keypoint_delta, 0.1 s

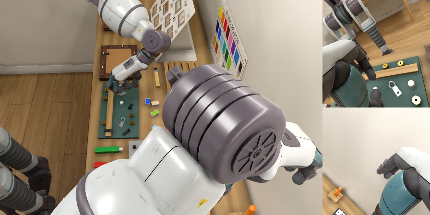R 164 446 233, 0 100 0, 94 0 34, 119, tips 21 -14 152, 30 130 154, 6 130 155. L -111 930 865, -4 100 -3, 90 5 44, 10, tips 24 -37 133, 26 -80 135, 9 -54 92. Base. Camera 988, 3 76 64, 100 -4 0

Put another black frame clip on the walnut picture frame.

R500501500500500500500500500 L516511460505500501493500510t500500500i499500500m500500500 B500500500
